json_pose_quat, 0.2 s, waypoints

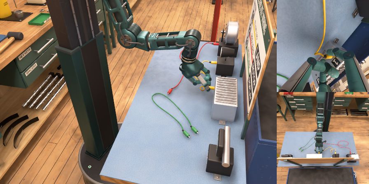R 501 104 49, 55 17 -82, 78 24 57, 32, tips 0 30 106, 19 11 150, -19 11 150. Base. Camera 772 -784 779, -45 63 -64, 84 54 -6
{"arm": {"position": [0.501, 0.104, 0.049], "rotation": [0.180, 0.568, 0.766, 0.242], "gripper": 0.032, "thumb": [0.000, 0.030, 0.106], "index": [0.019, 0.011, 0.150], "middle": [-0.019, 0.011, 0.150]}, "base": [0.000, 0.000, 0.000]}

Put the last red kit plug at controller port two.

{"arm": {"index": [0.019, 0.010, 0.153], "middle": [-0.019, 0.011, 0.153]}}
